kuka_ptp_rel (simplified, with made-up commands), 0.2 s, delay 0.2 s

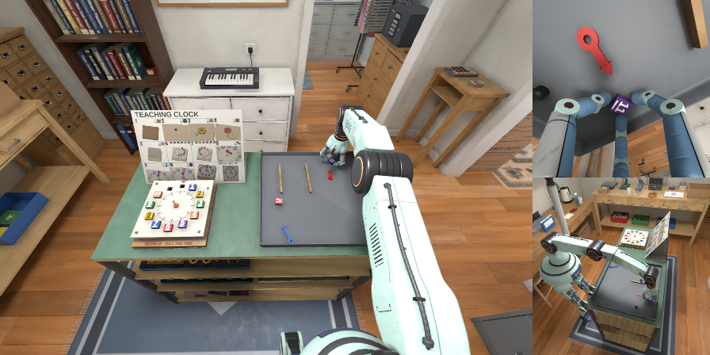R joints 7 71 31 1 65 -32, 719 -90 26, 10 -2 -99, 90 43 9, 35, tips 0 -25 147, 22 13 147, -22 13 147. Torso joints 304. Base. Head 0 50. Camera 47 210 702, 64 0 -77, 0 -100 0

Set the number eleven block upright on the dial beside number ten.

PTP_REL {A1 0.00, A2 0.03, A3 -0.07, A4 0.00, A5 0.03, A6 0.00}
GRIP(25.6)
SET_thumb({thumb_x 0.0, thumb_y 1.9, thumb_z 0.0})
SET_index({index_x 1.8, index_y 1.5, index_z -0.7})
SET_middle({middle_x -1.5, middle_y 1.6, middle_z 0.1})
